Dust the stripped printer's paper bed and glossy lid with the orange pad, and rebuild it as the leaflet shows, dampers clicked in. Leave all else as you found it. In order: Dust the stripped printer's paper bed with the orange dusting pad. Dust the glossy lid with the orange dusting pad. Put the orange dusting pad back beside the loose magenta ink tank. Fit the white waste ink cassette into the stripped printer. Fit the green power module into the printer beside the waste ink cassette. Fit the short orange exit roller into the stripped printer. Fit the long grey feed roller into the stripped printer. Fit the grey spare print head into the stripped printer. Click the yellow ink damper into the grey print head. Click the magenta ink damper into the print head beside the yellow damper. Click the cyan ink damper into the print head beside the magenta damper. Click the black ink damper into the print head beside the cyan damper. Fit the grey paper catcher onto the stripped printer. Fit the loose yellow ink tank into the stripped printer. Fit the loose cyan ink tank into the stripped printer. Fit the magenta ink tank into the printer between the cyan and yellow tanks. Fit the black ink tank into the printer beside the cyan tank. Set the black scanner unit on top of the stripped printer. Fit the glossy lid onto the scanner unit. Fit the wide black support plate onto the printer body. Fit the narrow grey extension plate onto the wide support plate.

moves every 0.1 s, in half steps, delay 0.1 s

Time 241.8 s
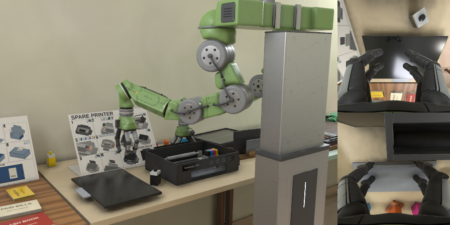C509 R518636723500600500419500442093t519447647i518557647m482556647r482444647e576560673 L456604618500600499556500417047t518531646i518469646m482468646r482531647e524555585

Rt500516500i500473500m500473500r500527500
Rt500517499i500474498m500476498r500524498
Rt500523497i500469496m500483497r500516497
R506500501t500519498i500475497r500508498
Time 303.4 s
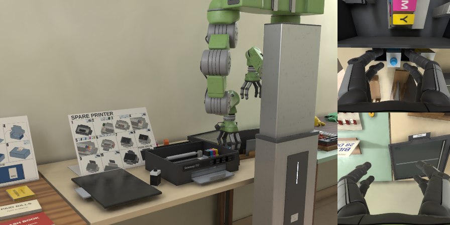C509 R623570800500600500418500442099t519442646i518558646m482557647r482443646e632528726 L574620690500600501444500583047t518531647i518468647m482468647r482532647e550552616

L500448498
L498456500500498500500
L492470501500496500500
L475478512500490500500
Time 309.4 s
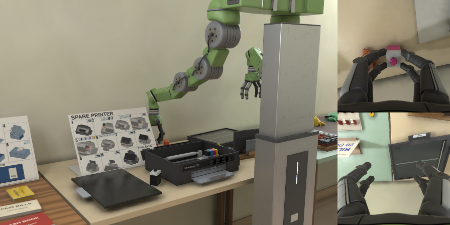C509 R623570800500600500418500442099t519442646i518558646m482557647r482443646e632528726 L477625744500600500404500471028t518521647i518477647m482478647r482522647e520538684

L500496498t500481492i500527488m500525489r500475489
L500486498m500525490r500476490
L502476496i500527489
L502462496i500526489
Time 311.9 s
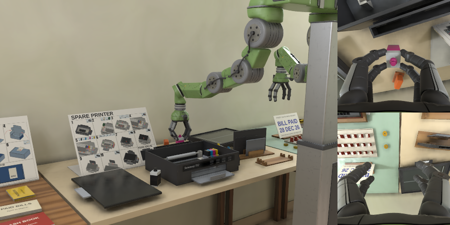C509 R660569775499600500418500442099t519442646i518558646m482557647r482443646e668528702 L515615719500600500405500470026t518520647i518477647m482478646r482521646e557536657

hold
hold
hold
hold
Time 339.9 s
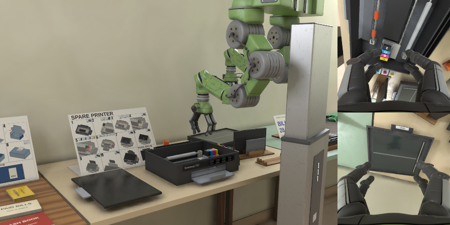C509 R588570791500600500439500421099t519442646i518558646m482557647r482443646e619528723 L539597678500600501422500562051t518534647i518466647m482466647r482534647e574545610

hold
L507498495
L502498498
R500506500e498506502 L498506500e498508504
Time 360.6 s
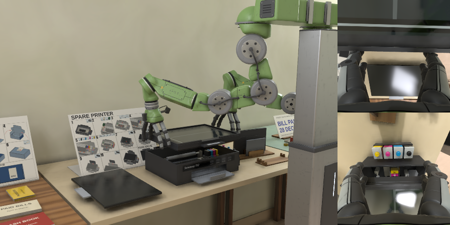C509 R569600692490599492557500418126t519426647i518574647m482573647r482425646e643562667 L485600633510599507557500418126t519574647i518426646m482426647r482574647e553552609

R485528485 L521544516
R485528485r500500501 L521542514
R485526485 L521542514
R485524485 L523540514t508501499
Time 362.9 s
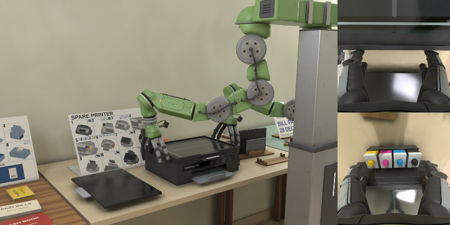C509 R570614692487599491557500418126t519426647i518574647m482573647r482428648e647568665 L484614633512599508556500417126t524575646i518427647m482426647r482574647e551558609

R512494505r500499500 L500494496t501501499
R506488503r500497499 L502486498t499501500
R502476500 L502476498t498501500
R500470500 L502470498t497500500
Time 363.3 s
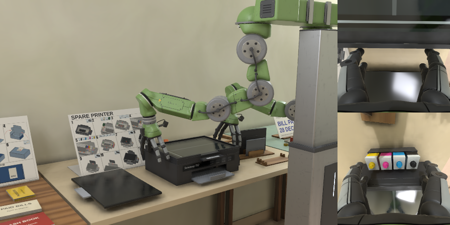C509 R571613693487599491557500418126t519426647i518574647m482574647r482427647e647568665 L483613632512599508556500417126t524575646i518426647m482426647r482574647e551557609

R500468500 L502468498t497499500
R502474500 L502472498t496499501
R504484500 L502482500
hold
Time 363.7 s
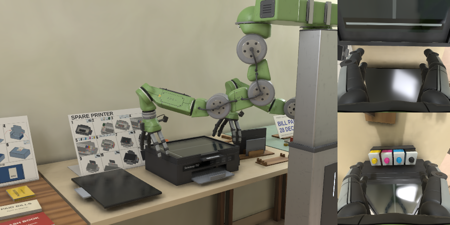C509 R571607693487599491557500418126t519426647i518574647m482574647r482426647e646565666 L483607632511599509557501418126t519575647i518426646m482426647r482574647e551554609

hold
hold
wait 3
R504500500 L506498503
R506500503
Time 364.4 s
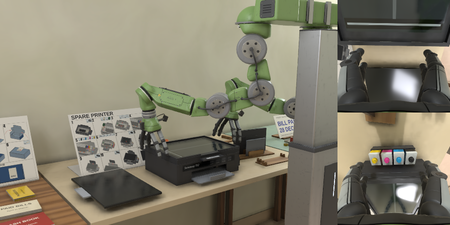C509 R571607693487599491557500418126t519426647i518574647m482574647r482426647e646565666 L483607632512599508557500418126t519574647i518426646m482426647r482574647e551554609

hold
hold
hold
R502490498 L504488498
R502482498 L504474498
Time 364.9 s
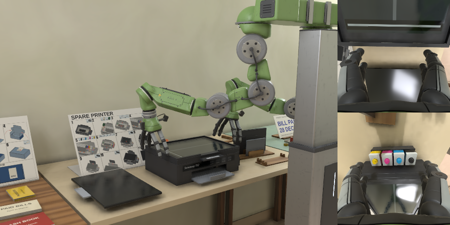C509 R571607693487599491557500418126t519426647i518574647m482574647r482426647e646565666 L484607633512599508557500418126t519574647i518426646m482426647r482574647e551554609

R502472500 L502458500
R502468500 L502450500
R502472500 L502458500
R502482500 L504472500
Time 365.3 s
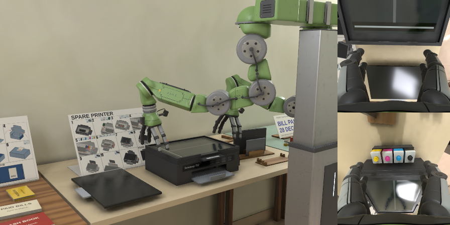C509 R571602693487599491557500418126t519426647i518574647m482574647r482426647e646563666 L484600633511599509557501418126t519574647i518426646m482426647r482574647e551550609

R502488498 L504484500
L502488498
R504496500
R504498500
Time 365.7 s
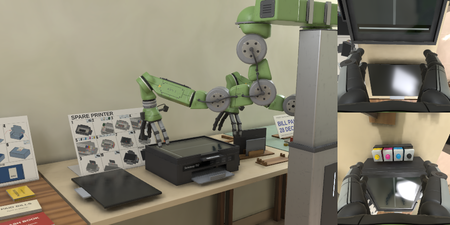C509 R571600693487599491557500418126t519426647i518574647m482574647r482426647e645562666 L484596633511599508557500418126t519574647i518426646m482426647r482574647e550548609

hold
hold
B500502501
B499506502
B498513505
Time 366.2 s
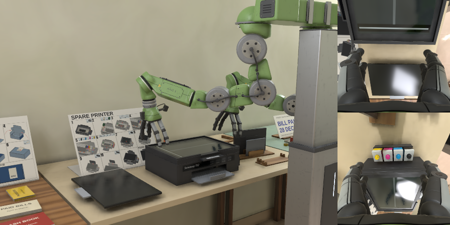C509 R571600693487599491557500418126t519426647i518574647m482574647r482426647e645562666 L484596632512599508557500418126t519574647i518426646m482426647r482574647e550548609

L500500498 B497521508
B497529511
B496536513
B495542515
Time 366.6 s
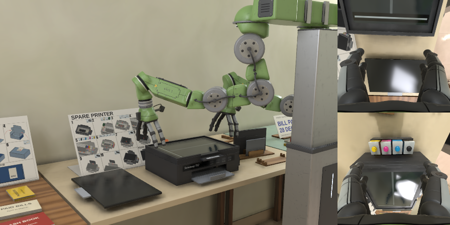C509 R565600687487599491558500419126t519426647i518574647m482574647r482426647e638562661 L478595625511599508558500419126t519574647i518426646m482426647r482574647e545548602

B493548518
B493553520
B492557521
B492560522
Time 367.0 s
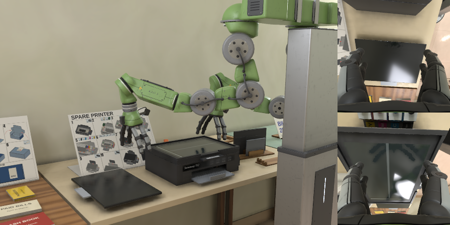C509 R544600668488599490563500422126t519426647i518574647m482574647r482426647e617562644 L462596601511599509563500422126t519574647i518426646m482426647r482574647e528548579

B491562524
B491564525
B491565524
B491566524
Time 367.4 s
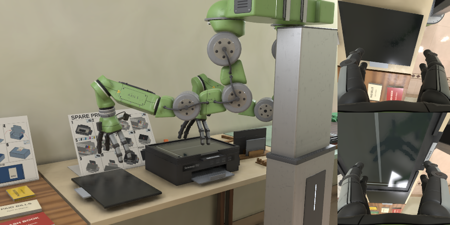C509 R525600647488599489567500426126t519426647i518574647m482574647r482426647e602562630 L446596575510599510567500426126t519574647i518426646m482426647r482574647e515548561

B491564524
B491562524
B491559522
B492556521
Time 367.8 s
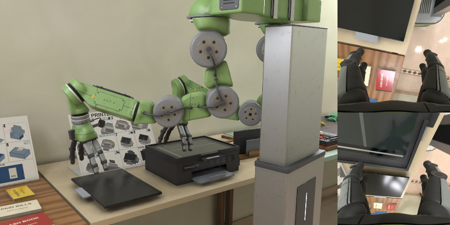C509 R503600621489599489572500431126t519426647i518574647m482574647r482426647e581562610 L430596544510599511572500431126t519574647i518426646m482426647r482574647e500548534

B493551519
B494547518
B495541515
B496535513
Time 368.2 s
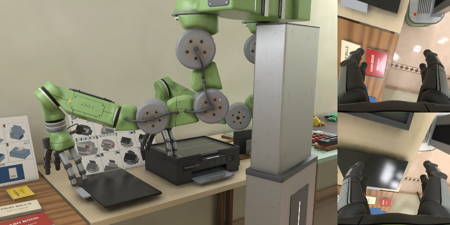C509 R488600599490599488576500435126t519426647i518574647m482574647r482426647e566562592 L419596518509599511576500435126t519574647i518426646m482426647r482574647e489548512

B496527510
B497520508
B498513505
hold
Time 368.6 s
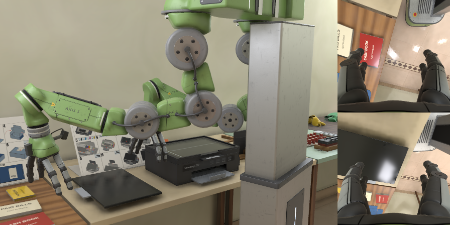C509 R479600585490599488578500437126t519426647i518574647m482574647r482426647e557562581 L413596502509599512578500437126t519574647i518426646m482426647r482574647e483548498

hold
hold
R502504500 L504502500
R502516498e498518500 L502518498e498518500
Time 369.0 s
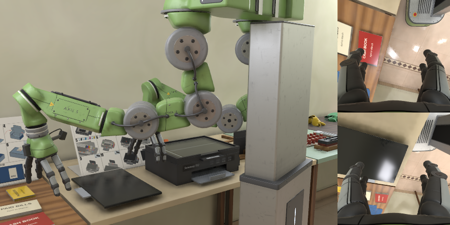C509 R479600585490599488578500438126t519426647i518574647m482574647r482426647e557562581 L413596502509599511578500438126t519574647i518426646m482426647r482574647e483548498

R502534496e500534500 L500536496e498536500
R502548498e500546500 L502548498e500546500
R500550500e500548500 L502548500e500548500
R502546502e498548500 L504544500e500546500
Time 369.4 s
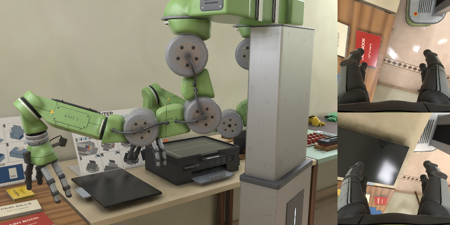C509 R479606584490599488578500438126t519426647i518574647m482574647r482426647e557568580 L412602501509599512578500438126t519574647i518426646m482426647r482574647e483554498

R504532502e498540500 L502530500e498538500
R504514500 L502514500
hold
L504498500
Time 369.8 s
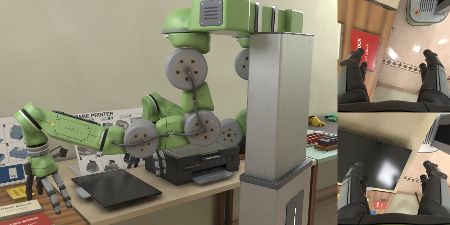C509 R479613585490599488578500438126t519426647i518574647m482574647r482426647e557576580 L412609501509599511578500438126t519574647i518426646m482426647r482574647e483561498

hold
hold
R502500504500506500500 L502490504500504500500
R501500506498514498500 L501484508500510502500
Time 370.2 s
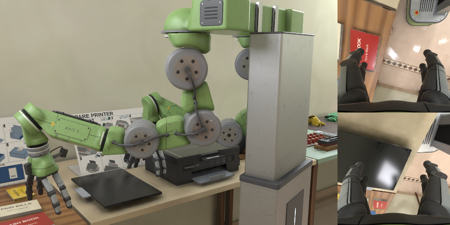C509 R479613584490599488578500438126t519426647i518574647m482574647r482426647e557576580 L413609501509599511578500438126t519574647i518426646m482426647r482574647e483561498

R501502510498524498500 L503482516502520502500
R501502512496534496500 L504486524504532502500
R503502514496540496500 L503488528504538504500
R503502514496540496500 L503492530504540504500
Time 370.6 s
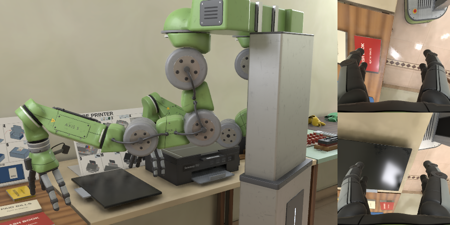C509 R478613586490599488567498426126t519426647i518574647m482574647r482426647e557576581 L413607504509599511569502428126t519574647i518426646m482426647r482574647e483560499

R501502514496540496500 L503496530504540504500
R501502514496540496500 L501496532504540504500
R501504514496540496500 L501498532504540504500
R503504514496540496500 L503498530504540504500
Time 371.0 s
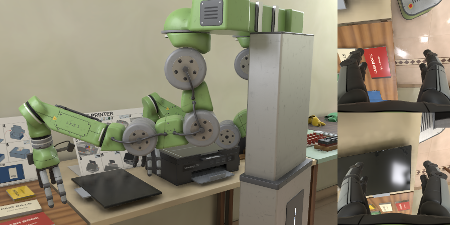C509 R478614589490599488543494410126t519426647i518574647m482574647r482426647e556578582 L413606510509599511546506411126t519574647i518426646m482426647r482574647e482560501

R501502514496540496500 L503498530504540504500
R501502514496540496500e496506502 L503498530504540504500e499492510
R501502514496540496500 L503498530504540504500
R503502514496540496500 L503498530504540504500
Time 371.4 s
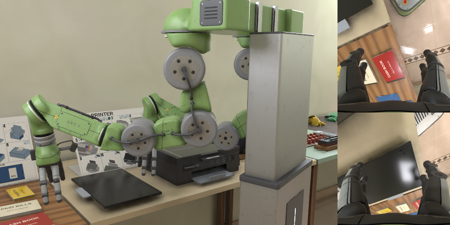C509 R478615592490599488512490401126t519426647i518574647m482574647r482426647e555579582 L413606517510599511515509402126t519574647i518426646m482426647r482574647e482560503

R503502514496540496500 L503498530504540504500e497500510
R501502514496540496500 L503498530504540504500e497498510
R501502514496540496500 L503498530504540504500e495498510
R501502514496540496500 L501498530504540504500e495496510
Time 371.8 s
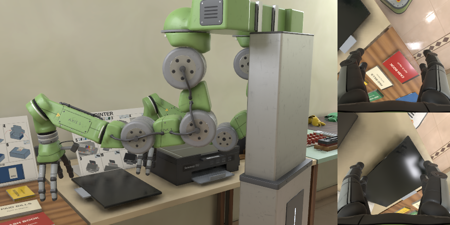C509 R478616595490599489484487402126t519426647i518574647m482574647r482426647e554581583 L413606524510599510486512402126t519574647i518426646m482426647r482574647e481560505

R501502516496540498500 L501498530506540505500e495494510
R501502514496540498500e500500504 L503498530506540505500
R503504514496540496500e500498504 L503498530504540504500
R503502514496540496500e498500504 L503498530504540504500e493496511
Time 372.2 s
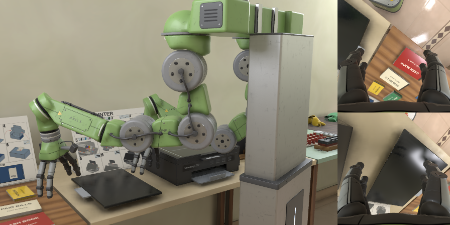C509 R477616598489599489456485411126t519426647i518574647m482574647r482426647e553581584 L413605530510599511458514410126t519574647i518426646m482426647r482574647e480559507

R501504514496540496500e493508505 L503500530504540504500e497494506
R501500514496540496500 L501496530504540504500
R501502514496540496500 L503498530504540504500
R501502514496540498500 L503498530504540504500
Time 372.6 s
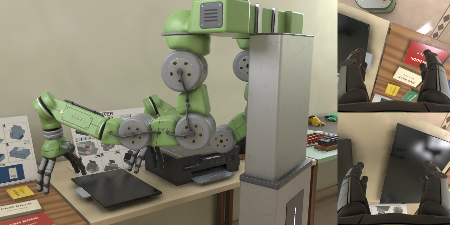C509 R477617601489599489435485426126t519426647i518574647m482574647r482426647e553582585 L413606535510599510437514424126t519574647i518426646m482426647r482574647e480558509

R501502514496540498500 L503498530504540502500
R503502514496540496500 L501496530506540503500
R501502514496540496500 L503500530506540505500
R501504512496540496500 L503498528506540505500
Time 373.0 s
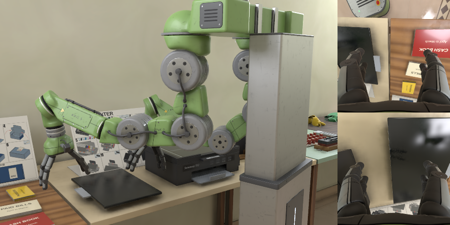C509 R477618604489599490414485451126t519426647i518574647m482574647r482426647e552584586 L413605543511599510416515448126t519574647i518426646m482426647r482574647e478560512

R501502514496540498500 L503500528504540504500
R501502514496540498500 L501498530504540504500
R501502514496540498500 L503498530504540504500
R501502514496540496500 L503498530504540504500
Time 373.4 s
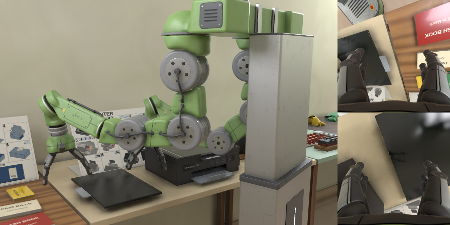C509 R477618607488599490404487477126t519426647i518574647m482574647r482426647e551585587 L413606549511599509404513475126t519574647i518426646m482426647r482574647e476561515

R503502514494540495500 L503498528504538504500
R501502512494540495500 L501498530506538503500
R501502514496540498500 L501498530506540503500e491490515
R501502514496540498500 L501498530506540505500
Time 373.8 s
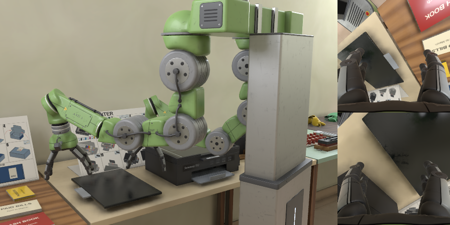C509 R477619609489599490401489503126t519426647i518574647m482574647r482426647e550586588 L413606554511599509401511499126t519574647i518426646m482426647r482574647e475561517

R501502514496540498500 L503498530504540504500
R501502512496540496500 L503498530504540504500
R501502514496540496500 L503498530506540503500
R501502514496540498500 L503498528506540503500
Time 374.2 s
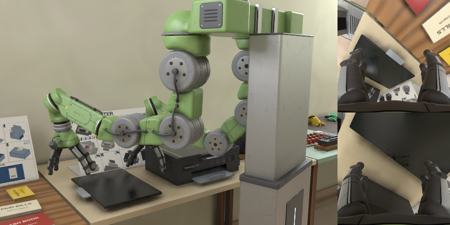C509 R476620613489599491406492534126t519426647i518574647m482574647r482426647e549587589 L413606561512599509405508531126t519574647i518426646m482426647r482574647e473560521

R503502514496540498500 L503498528506540505500
R503502514496540498500 L503500528504540504500
R501502514496540498500 L503504528504538504500
R501502512496538498500 L501510530506538505500
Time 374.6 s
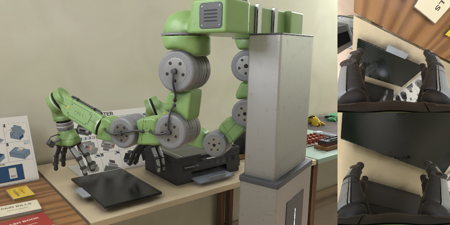C509 R476620615488599491418495557126t519426647i518574647m482574647r482426647e548588590 L414606566512599509416505554126t519574647i518426646m482426647r482574647e472561524

R501502512496536496500 L501520530506540505500
R501502510496534496500 L501532528504538502500
R501500508496526498500 L502546522504530502500
R501500506498516500500 L503556516504522502500
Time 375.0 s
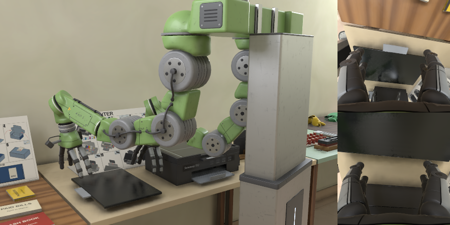C509 R476621618488599491436499576126t519426647i518574647m482574647r482426647e547588591 L413610573512599508434502575126t519574647i518426646m482426647r482574647e470564527

R502498502500508500500 L503548506502512502500
R502498500500504500500 L504532500
L502516498
L502510498
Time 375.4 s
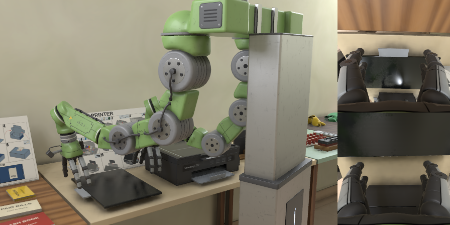C509 R476621619488599491442500582126t519426647i518574647m482574647r482426647e547588592 L414620575512599508442501582126t519574647i518426646m482426647r482574647e470569528

hold
hold
L502498500
hold
hold
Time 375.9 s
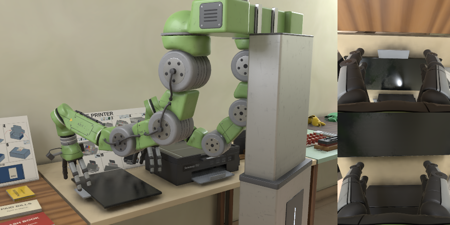C509 R476621619488599491442500582126t519426647i518574647m482574647r482426647e547588592 L414621575512599508442500582126t519574647i518426646m482426647r482574647e470569528

hold
hold
hold
R500498496 L500500496
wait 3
R502512500 L502510498
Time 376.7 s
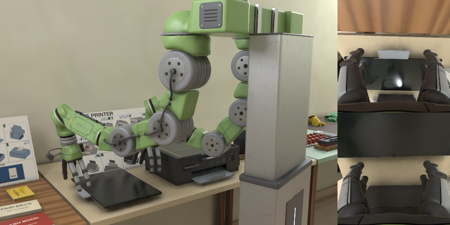C509 R476621619488599491442500582126t519426647i518574647m482574647r482426647e547588591 L413621575512599508442500582126t519574647i518426646m482426647r482574647e470569528

R502528498 L504526498
R502546498500502500500 L504546498
R502554498500502502500 L504554498502502500500
R502548498 L502548498
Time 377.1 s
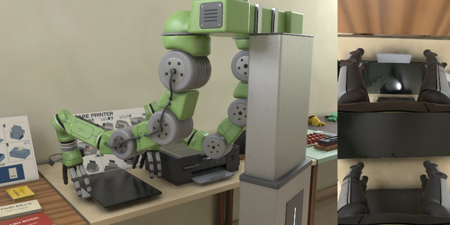C509 R476629618488599491443500582126t519426647i518574647m482574647r482426647e549591590 L414629574512599508442500582126t519574647i518426646m482426647r482574647e471572527

R502534500 L502532500
R502518500 L502516500
R502510498 L504508500
L504502500
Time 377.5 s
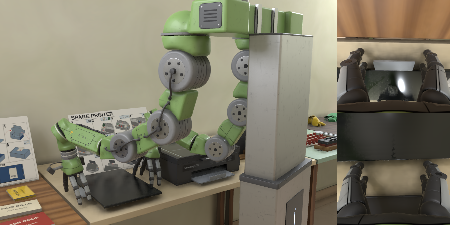C509 R476635618487599491443500582126t519426647i518574647m482574647r482426647e550592590 L414634574512599509443500582126t519574647i518426646m482426647r482574647e471574527

R498500496 L506500503
R495498493 L508498505
R493498493 L510498505
R493498493 L512498505
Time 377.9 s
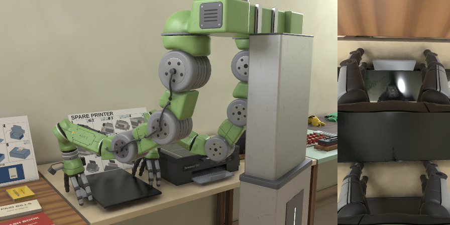C509 R475635618487599491443500582126t519426647i518574647m482574647r482426647e550592590 L415635575512599509443500582126t519574647i518426646m482426647r482574647e472574527

R495498493 L512498505
R495496493 L511500507
R493494491t501501500 L513500507
L513502507
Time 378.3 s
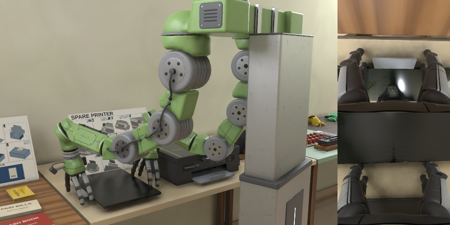C509 R474635617488599492443500582126t517426647i518574646m482574647r482426647e549592590 L415635576512599509442500582126t519574647i518426646m482426647r482574647e472575527

L513500507
R495490493t503500500 L513494507
R493482493t504500500 L511488507
R493474491 L511478507
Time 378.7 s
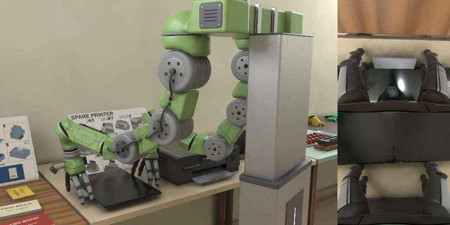C509 R474634617488599492443500582126t516426646i518574646m482574647r482426647e549592590 L415633575511599509442500582126t519574647i518426646m482426647r482574647e473574527

R495468491 L511474507
R495470491t505501500 L513476507
R495476493 L511482509m500499500
R493484493t506500500 L511490509
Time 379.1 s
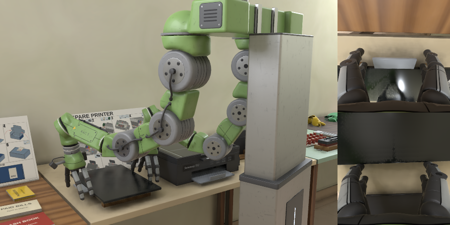C509 R474630617488599492443500582126t517426646i518574646m482574647r482426647e548591590 L415629575511599509442499582126t519574647i518426646m482426647r482574647e473573527

R493488493i500499501 L511494509
hold
Rt505501500
hold
hold
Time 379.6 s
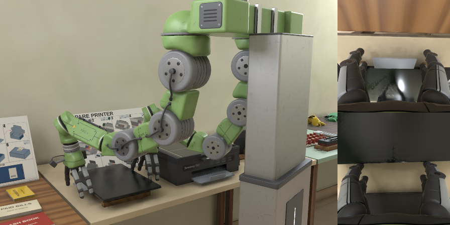C509 R474629617488599492443500582126t518426646i518574647m482574647r482426647e548591590 L415628575511599508442500582126t519574647i518426646m482426647r482574647e472573527

Ri500499500
Lm500500499
Rt505502501
hold
R493492491 L513498507
R493484491i500500499 L513492507m500499500
R493474491 L513482507
R495456493 L515464507
